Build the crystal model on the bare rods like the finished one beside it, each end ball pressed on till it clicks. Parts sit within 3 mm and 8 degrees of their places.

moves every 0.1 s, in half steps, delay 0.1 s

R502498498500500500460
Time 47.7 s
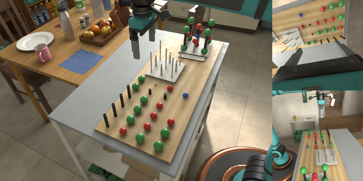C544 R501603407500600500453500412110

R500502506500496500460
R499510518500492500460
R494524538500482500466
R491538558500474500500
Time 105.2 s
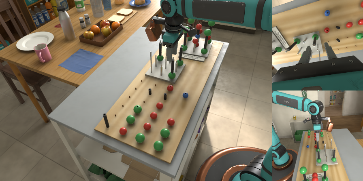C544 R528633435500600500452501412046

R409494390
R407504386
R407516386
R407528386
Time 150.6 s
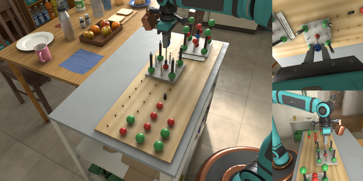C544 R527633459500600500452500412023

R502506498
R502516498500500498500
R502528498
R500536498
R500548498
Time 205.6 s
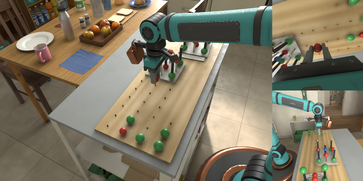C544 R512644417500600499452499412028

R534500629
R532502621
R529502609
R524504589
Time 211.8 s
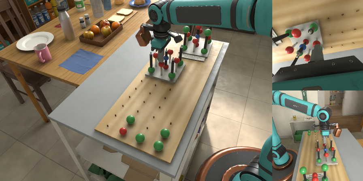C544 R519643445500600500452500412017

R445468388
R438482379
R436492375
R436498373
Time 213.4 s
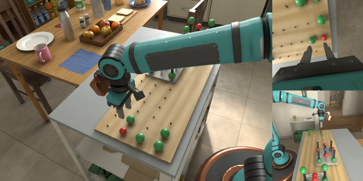C544 R478651370500600501452501412040

R489556478
R496538490
R500520496
hold
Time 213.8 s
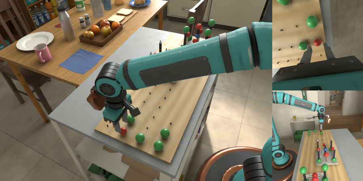C544 R476661366500600501452501412040

R502502500
hold
hold
hold
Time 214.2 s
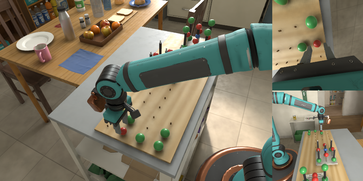C544 R476661366500600500452500412040

hold
hold
R502496504
hold
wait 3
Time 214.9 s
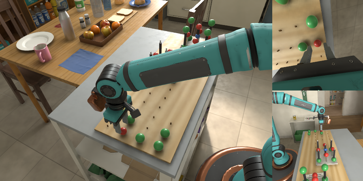C544 R476661366500600500452500412040

R504510500
R504522498
R504534500
R502538500
R502534500
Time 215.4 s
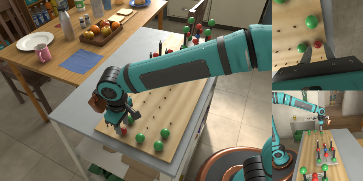C544 R476665366500600500452500412040

R502524500
R502512500
R502504500
hold
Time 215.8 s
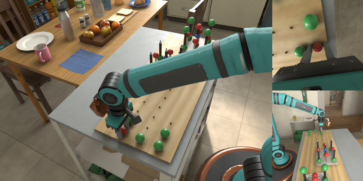C544 R476669366500600500452500412040

R502498500500500500478
hold
hold
hold
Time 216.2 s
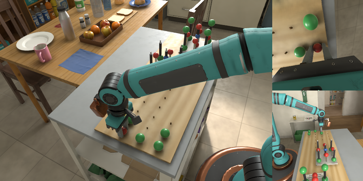C544 R476670366500600500452500412028

R502496500
R502480500
R502460500
R504428506
R509404514
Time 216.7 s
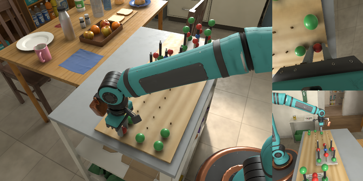C544 R476666366500600500452500412028

R520388535
R531384557
R544396580
R552410596
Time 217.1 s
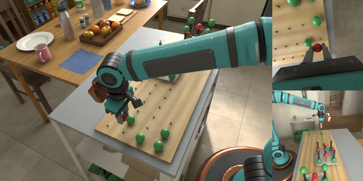C544 R479648372500600500452500412028

R559428609
R563442615
R566456621
R568464623
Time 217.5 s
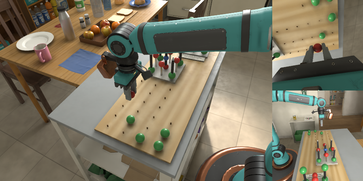C544 R489637390500600500452500412028

R568472627
R570476627
R570484627
R570488627
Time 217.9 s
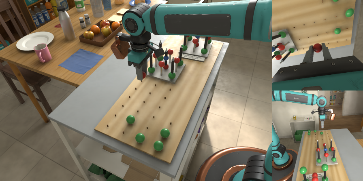C544 R500632410500600500452500412028

R568492629
R568494629
R570498629
R568498627
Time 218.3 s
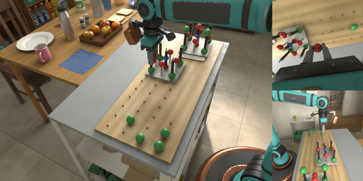C544 R512631432500600500452500412028

R566500619
R559502609
R550502592
R539504572
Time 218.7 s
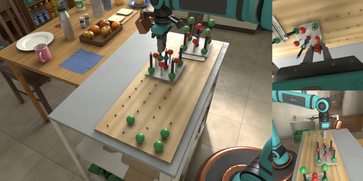C544 R522631451500600500452500412028

R526508547
R515510525
R506508510
hold
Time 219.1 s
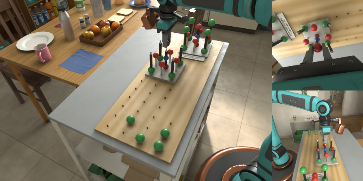C544 R527632459500600500452500412028

hold
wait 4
R500498496
R500498494
hold
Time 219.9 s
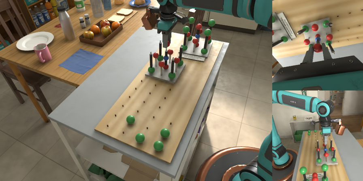C544 R527633459500600500452500412028

hold
hold
R502508498
R502520498
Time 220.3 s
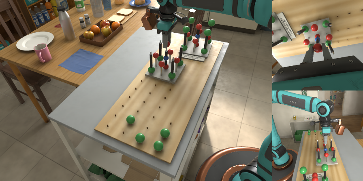C544 R527633459500600500452500412028

R502526498
R500524498
R500516498
hold
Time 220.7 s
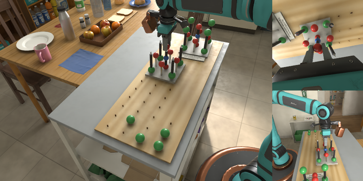C544 R527638459500600500452500412028

hold
hold
R502498498500500500510
hold
hold
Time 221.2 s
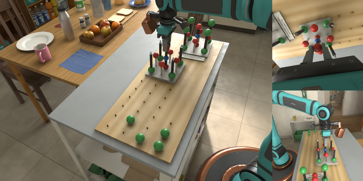C544 R527638459500600500452500412038

hold
R500494498
R500486498
R500476496
R502468496
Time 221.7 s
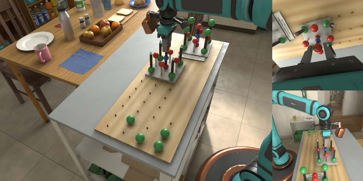C544 R527637459500600500452500412038

R502464496
R500466498
R500474498
R500484498
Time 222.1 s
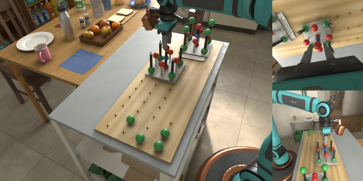C544 R527632459500600500452500412038

hold
hold
R502496498500500500462
hold
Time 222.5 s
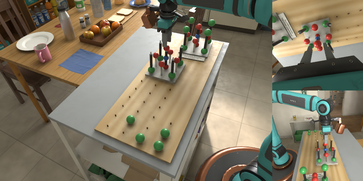C544 R527631459500600500452500412038

hold
R500498498
R500500498
R500508496
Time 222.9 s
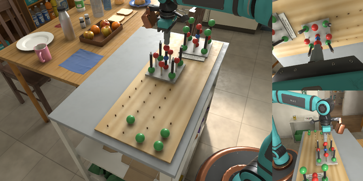C544 R527631459500600500452500412000

R500516496
R502524496
R502528498
R502532498
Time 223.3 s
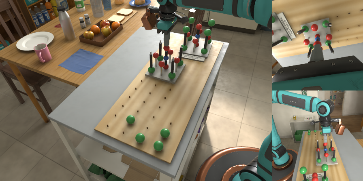C544 R527633459500600500452500412000

R500536498
R500536498
hold
hold
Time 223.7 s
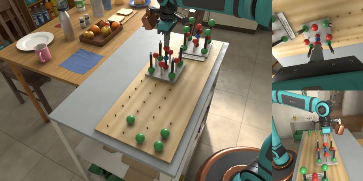C544 R527633459500600501452501412000

R500518498
R500498496
R495476484
R486454467498500502540
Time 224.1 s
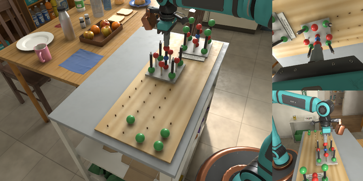C544 R527633459501600500452500412000

R469444433500500502540
R453450402500500502540
R440470381500500500525
R434484371
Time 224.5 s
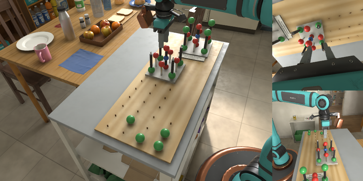C544 R519625446500600500452500412046

R434496369
R434502367
R434506367
R434512367
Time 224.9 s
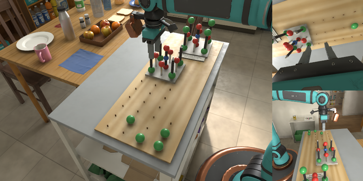C544 R508625424500600500452501412046

R432518369
R434526371
R434536373
R436546375
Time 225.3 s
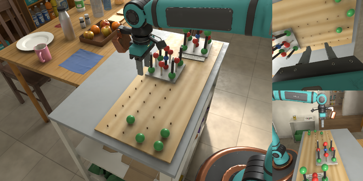C544 R496629404500600500452501412046

R440562381
R445576390
R454594410
R465602428
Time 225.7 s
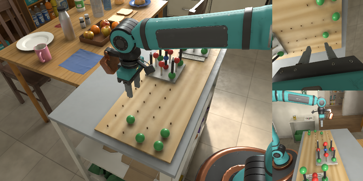C544 R486641385501600500452501412046

R476600453
R487588471
R495566486
R500544494
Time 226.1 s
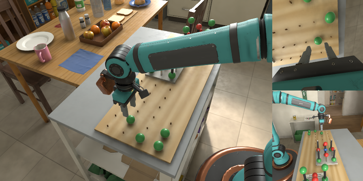C544 R483656379500600500452500412046

R502524498
hold
hold
hold
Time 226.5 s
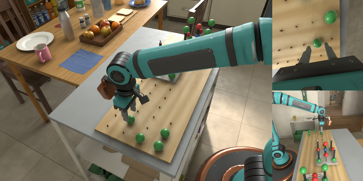C544 R483660379500600500452500412046

hold
hold
R502498500
R502498502
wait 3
R502510500
R502524498
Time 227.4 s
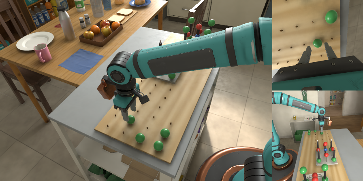C544 R483660379500600500452500412046

R502538498
R502542498
R502536500
R502526500
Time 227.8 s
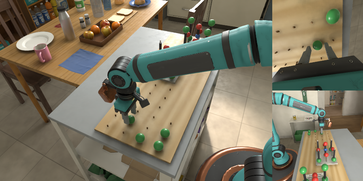C544 R483666379500600500452500412046

R502514500
hold
hold
R502498500500500500478
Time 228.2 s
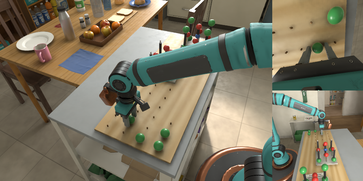C544 R483669379500600500452500412046

hold
hold
hold
R502494500
R502480500
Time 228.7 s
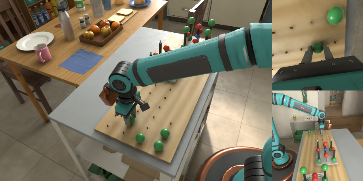C544 R483669379500600500452500412034

R502460500
R504430504
R511404514
R523388531
